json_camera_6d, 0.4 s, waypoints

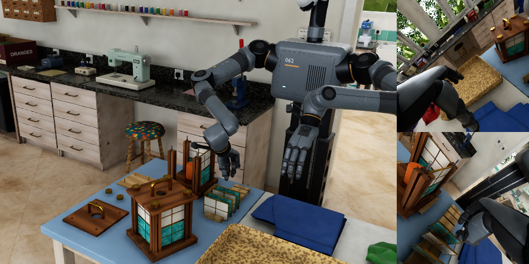R 113 164 1450, 12 95 29, 46 -31 83, 14, tips 17 32 124, 25 62 125, 6 62 124, -13 40 66. L 306 108 1219, -3 93 38, 53 -30 79, 96, tips 17 13 122, 29 -106 123, 6 -107 125, -18 -107 121. Base. Camera 824, 3 -93 -37
{"right": {"position": [0.113, 0.164, 1.450], "rotation": [-0.880, -0.037, 0.473, 0.460, -0.312, 0.832], "gripper": 0.014, "thumb": [0.017, 0.032, 0.124], "index": [0.025, 0.062, 0.125], "middle": [0.006, 0.062, 0.124], "ring": [-0.013, 0.040, 0.066]}, "left": {"position": [0.306, 0.108, 1.219], "rotation": [-0.847, -0.226, 0.481, 0.530, -0.301, 0.792], "gripper": 0.096, "thumb": [0.017, 0.013, 0.122], "index": [0.029, -0.106, 0.123], "middle": [0.006, -0.107, 0.125], "ring": [-0.018, -0.107, 0.121]}, "base": [0.000, 0.000, 0.000]}

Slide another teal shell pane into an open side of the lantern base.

{"right": {"position": [0.112, 0.197, 1.463], "rotation": [-0.880, -0.034, 0.473, 0.460, -0.305, 0.834], "gripper": 0.015, "thumb": [0.017, 0.031, 0.124], "index": [0.025, 0.062, 0.125], "middle": [0.006, 0.063, 0.124], "ring": [-0.013, 0.040, 0.066]}, "left": {"position": [0.306, 0.108, 1.219], "rotation": [-0.847, -0.226, 0.481, 0.530, -0.302, 0.792], "gripper": 0.096, "thumb": [0.017, 0.013, 0.122], "index": [0.029, -0.106, 0.124], "middle": [0.006, -0.107, 0.125], "ring": [-0.018, -0.107, 0.121]}, "base": [0.000, 0.000, 0.000]}
